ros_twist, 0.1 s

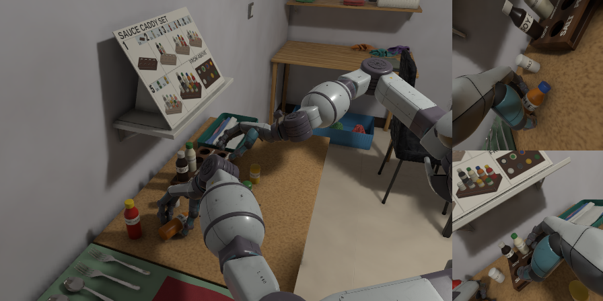R 831 -131 149, 57 63 -53, 74 -67 1, 63, tips 22 16 153, 30 99 155, 6 100 155. L 898 142 24, 15 39 -91, -93 36 0, 61, tips 21 -17 153, 30 -99 155, 5 -99 154. Base. Camera 487 792 768, 30 -79 -53, -94 -35 0

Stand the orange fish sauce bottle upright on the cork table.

right_twist: {linear: {x: 0.000, y: 0.000, z: 0.000}, angular: {x: 0.00, y: 0.00, z: 0.00}}
right_gripper: {position: 0.063}
right_thumb: {thumb_x: 0.000, thumb_y: 0.000, thumb_z: 0.000}
right_index: {index_x: 0.000, index_y: 0.000, index_z: 0.000}
right_middle: {middle_x: 0.000, middle_y: 0.000, middle_z: 0.000}
left_twist: {linear: {x: 0.000, y: 0.000, z: 0.000}, angular: {x: 0.00, y: 0.00, z: 0.00}}
left_gripper: {position: 0.052}
left_thumb: {thumb_x: 0.000, thumb_y: -0.010, thumb_z: 0.000}
left_index: {index_x: 0.000, index_y: 0.010, index_z: 0.000}
left_middle: {middle_x: 0.000, middle_y: 0.010, middle_z: 0.000}
cmd_vel: {linear: {x: 0.000, y: 0.000}, angular: {z: 0.00}}
